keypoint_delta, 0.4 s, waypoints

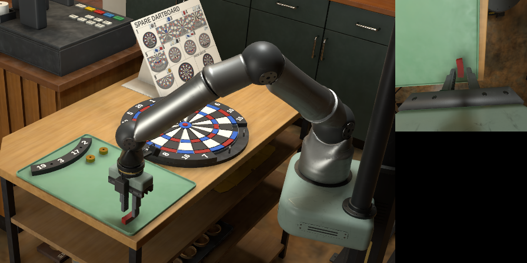R -108 988 1276, 0 100 0, 83 0 -56, 25. Base. Camera 1029, 3 50 86, 100 -7 0

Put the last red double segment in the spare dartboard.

R501513502 B500500500
